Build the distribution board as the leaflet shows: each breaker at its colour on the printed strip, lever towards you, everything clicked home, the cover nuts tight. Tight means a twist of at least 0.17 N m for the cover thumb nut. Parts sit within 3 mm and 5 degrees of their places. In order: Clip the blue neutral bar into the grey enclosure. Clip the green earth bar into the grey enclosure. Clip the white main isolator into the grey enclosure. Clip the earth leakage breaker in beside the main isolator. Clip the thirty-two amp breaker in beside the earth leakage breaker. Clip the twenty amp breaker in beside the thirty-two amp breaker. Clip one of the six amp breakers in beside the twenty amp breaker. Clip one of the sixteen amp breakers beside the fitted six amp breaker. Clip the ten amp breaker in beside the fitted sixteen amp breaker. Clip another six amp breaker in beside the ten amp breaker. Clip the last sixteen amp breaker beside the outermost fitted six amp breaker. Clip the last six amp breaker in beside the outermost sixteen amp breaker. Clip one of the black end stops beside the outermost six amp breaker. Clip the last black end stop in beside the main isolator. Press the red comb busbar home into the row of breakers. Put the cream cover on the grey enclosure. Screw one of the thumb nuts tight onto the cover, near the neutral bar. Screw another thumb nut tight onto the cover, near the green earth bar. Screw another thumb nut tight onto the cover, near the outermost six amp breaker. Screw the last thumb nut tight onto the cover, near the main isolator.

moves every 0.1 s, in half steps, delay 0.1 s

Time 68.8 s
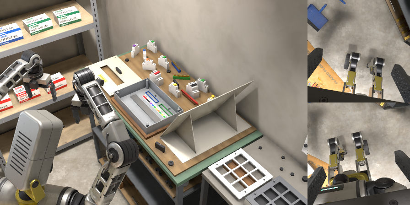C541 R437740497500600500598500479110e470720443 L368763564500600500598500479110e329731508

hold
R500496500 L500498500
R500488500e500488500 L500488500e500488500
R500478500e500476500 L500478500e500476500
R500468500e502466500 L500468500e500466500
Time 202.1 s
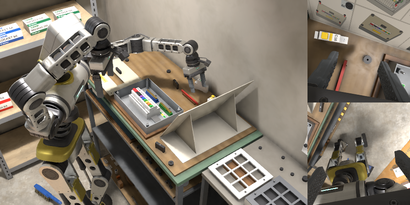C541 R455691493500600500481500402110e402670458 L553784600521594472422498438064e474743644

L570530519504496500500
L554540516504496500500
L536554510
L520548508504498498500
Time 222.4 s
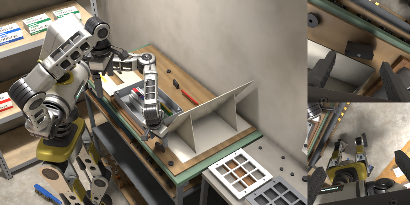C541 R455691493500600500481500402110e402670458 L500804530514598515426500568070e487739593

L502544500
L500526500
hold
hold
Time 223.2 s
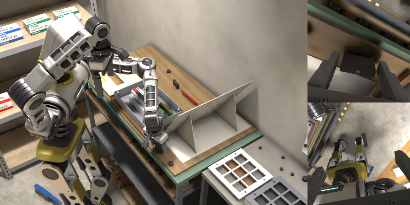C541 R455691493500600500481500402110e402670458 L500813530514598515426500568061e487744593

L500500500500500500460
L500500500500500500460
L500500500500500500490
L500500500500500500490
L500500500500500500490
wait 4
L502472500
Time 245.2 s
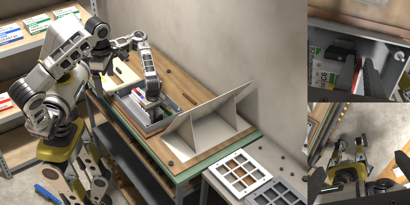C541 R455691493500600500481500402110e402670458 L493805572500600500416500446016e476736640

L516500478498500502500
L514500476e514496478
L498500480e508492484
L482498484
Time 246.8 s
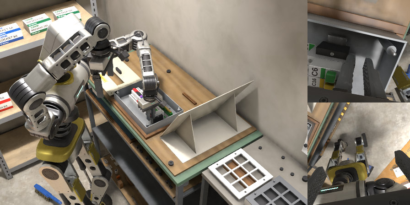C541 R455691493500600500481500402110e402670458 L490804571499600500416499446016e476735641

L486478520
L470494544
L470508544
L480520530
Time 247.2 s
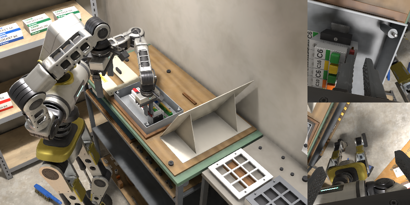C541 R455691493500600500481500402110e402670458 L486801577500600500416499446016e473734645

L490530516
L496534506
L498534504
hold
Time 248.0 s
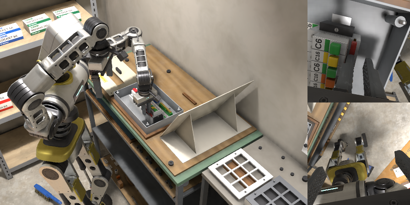C541 R454691493500600500481500402110e402670458 L485803579502600500416501446016e470735649

L490462526e476480524
L480448546498498500500e454474546
L471464578
L465486602
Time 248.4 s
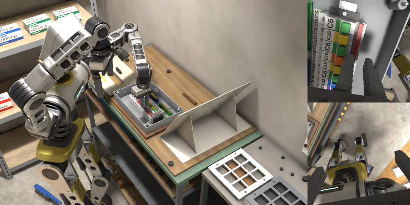C541 R455691493500600500481500402110e402670458 L482795587500600499416500445016e465732654

L459498614
L457498614
L457500614502510500500
L457502614502524500500
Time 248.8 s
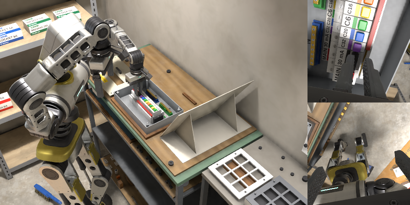C541 R455691494500600500481500402110e402670458 L473794612500600499416500446016e438735671

L455506614502544502500e352524513
L453508612502562500500e360524495
L453510606502574500500e374520483
L453512602502574500500
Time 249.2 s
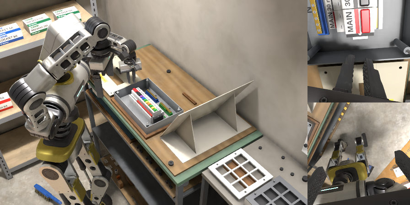C541 R455691493500600500481500402110e402670458 L463796636500600500402500480016e405740675

L453516604500544500500
L451518606500504500518e416502467
L455518596502462502500e436504473
L461518582502430502500e452508476
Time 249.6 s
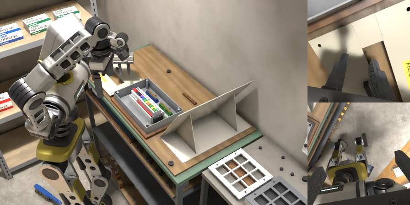C541 R455691493500600500481500402110e402670458 L452799659500600499400500500034e382742668

L465518576502418500500e464512478
L465518572502422500500
L469514566500452500500
L475510558500486500500
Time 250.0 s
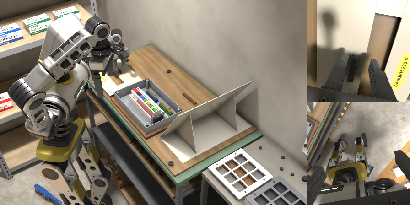C541 R455691493500600500481500402110e402670458 L444803675500600500416500446034e374743664

L484506536
hold
hold
hold
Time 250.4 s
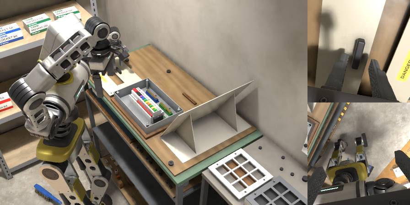C541 R455691493500600500481500402110e402670458 L441804682500600499417500445034e372743663

hold
hold
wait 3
L502518500500502500500
L502536500e506512502
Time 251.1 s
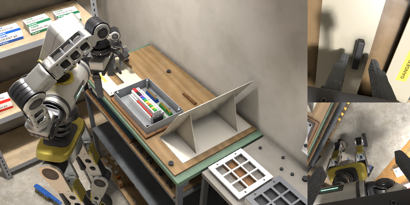C541 R455691493500600500481500402110e402670458 L441804681500600500416500445034e372743663

L502540500e502516500
L500534500
L500520500
L500506500
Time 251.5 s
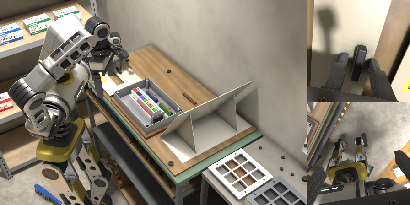C541 R455691493500600500481500402110e402670458 L442812682500600500416500446034e373745663

hold
L500500500500500500489
hold
hold
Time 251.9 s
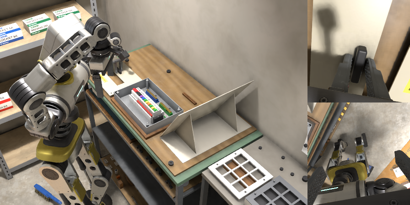C541 R455691493500600500481500402110e402670458 L442812681500600500416500446023e373745663

hold
L500500500500500500477
hold
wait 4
L500470500
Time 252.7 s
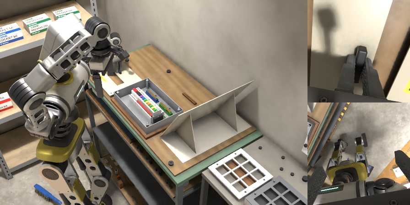C541 R455691493500600500481500402110e402670458 L442812681500600500416500446013e373745663

L502438498
L510412486e500486502
L520402468e512490508
L539416442
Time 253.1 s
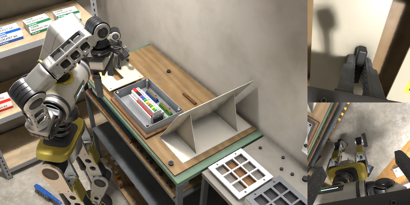C541 R455691494500600500481500402110e402670458 L443801680500600500416500446013e373743663

L557440417
L569468403
L573488395e586498537
L573498393
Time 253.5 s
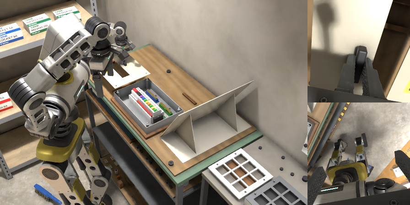C541 R455691494500600500481500402110e402670458 L454788664500600500416500445013e382740668

L573498393
L573500391
L575498391
L575498391
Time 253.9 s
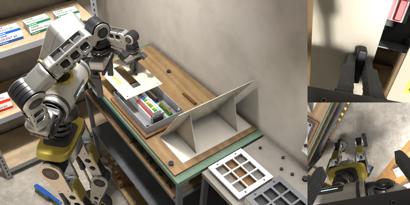C541 R455691494500600500481500402110e402670458 L470788641500600500416500445013e407738675

L575500393
L573506395
L567514403
L551528428
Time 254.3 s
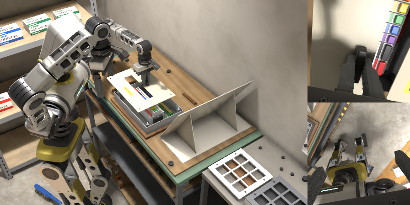C541 R455691494500600500481500402110e402670458 L486788618500600500416500445013e438735671

L534536456
L516526480
hold
L500498500500500500500
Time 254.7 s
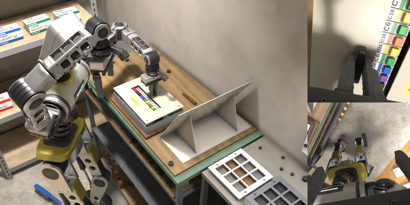C541 R455691493500600500481500402110e402670458 L493795607500600500416500446013e451736665

hold
hold
L500500502
L498502506
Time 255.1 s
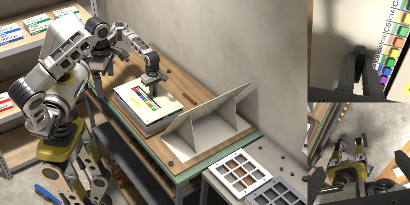C541 R455691493500600500481500402110e402670458 L493795607500600500416500446013e451736665

L498506504
L498510500
L500512500
L500512500
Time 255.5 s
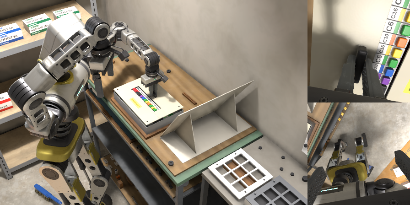C541 R455691494500600500481500402110e402670458 L493797607500600500416500446013e451736665

hold
hold
hold
hold
L498506500
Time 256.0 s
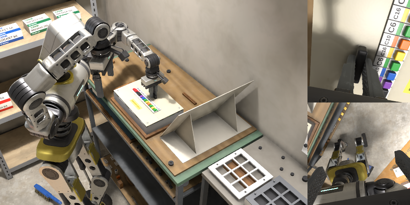C541 R455691493500600500481500402110e402670458 L493799607500600500416500446013e451737665

L498514500
L498510500
L500502500
hold
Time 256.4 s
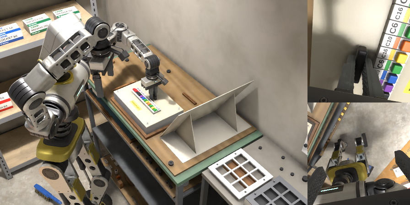C541 R455691493500600500481500402110e402670458 L493801607500600500416500446013e451737665

hold
L500504500500498500513
hold
hold
L500500500
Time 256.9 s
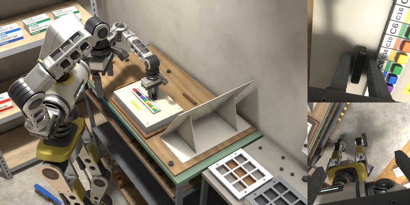C541 R455691493500600500481500402110e402670458 L493801607500600500416500445026e451737665

L500494502
L502472508500494500500
L506450522500484500500
L517446556500462500500
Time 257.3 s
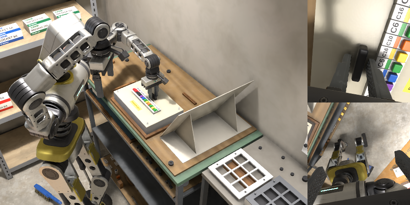C541 R455691493500600500481500402110e402670458 L493799608500600500417500444026e450737666

L527456588500440500516
L531474610500426500500
L535490620500420500500
L535498624502416500500
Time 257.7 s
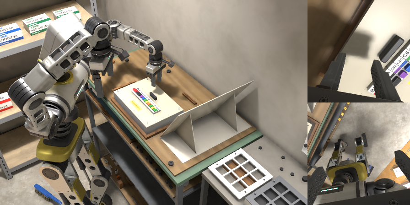C541 R455691493500600500481500402110e402670458 L498790625500600499447500415042e441735670

L535500624502414500500
L535500624500416500500
L537502624500416500500
L537508624502416500500
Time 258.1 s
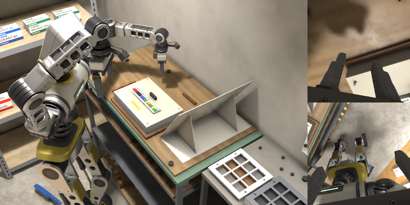C541 R455691493500600500481500402110e402670458 L506789652500600499508499400042e437735672

L537516618502420500500
L531538600502430500500
Re500502500 L525560578502446500500e536504486
L516570548502468500500
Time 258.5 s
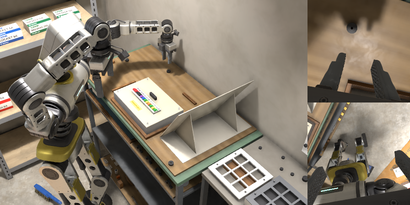C541 R455691493500600500481500402110e402670458 L514793677500600499563500422042e442736670

L510562522502486498500
L502542506
hold
hold
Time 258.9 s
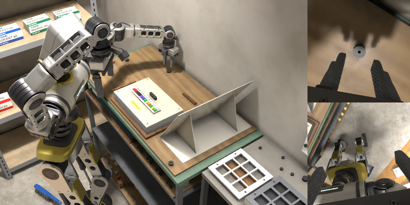C541 R455691493500600500481500402110e402670458 L515806684500600500575500433042e447738667

hold
L502524498500498500500
L502548498
L500552498
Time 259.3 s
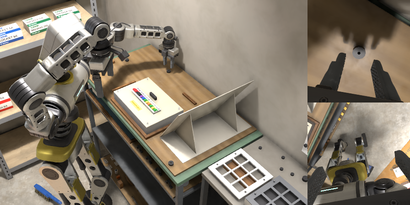C541 R455691493500600500481500402110e402670458 L516808684500600500575500434042e447739667

L500544500
L500526500
hold
hold
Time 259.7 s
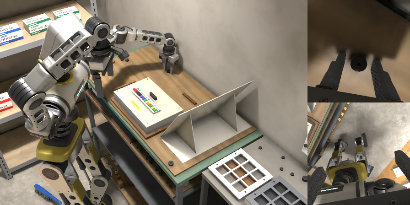C541 R455691493500600500481500402110e402670458 L516817684500600500575500434042e449741666

L500498500502498498491
hold
L500500500500500500500
hold
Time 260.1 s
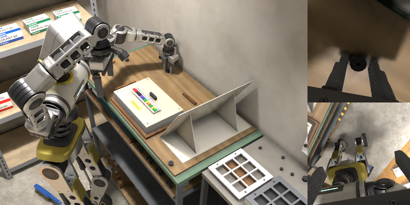C541 R455691493500600500481500402110e402670458 L516817684501600501576500434033e449741666

hold
hold
L500500500500500500467
hold
hold
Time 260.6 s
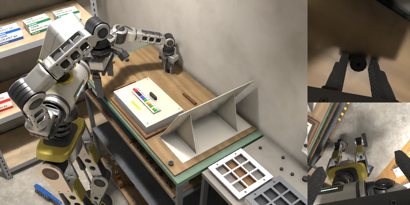C541 R455691493500600500481500402110e402670458 L516817684500600500575500434031e449741666

hold
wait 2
L500474500
L500444500
L496420496500496500500
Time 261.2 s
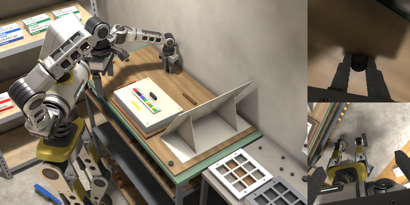C541 R455691494500600500481500402110e402670458 L516815684500600500575500434024e448741666

L490408490500488500500
L478408472500472500500
L462420454500452502500
L447446436500432502500
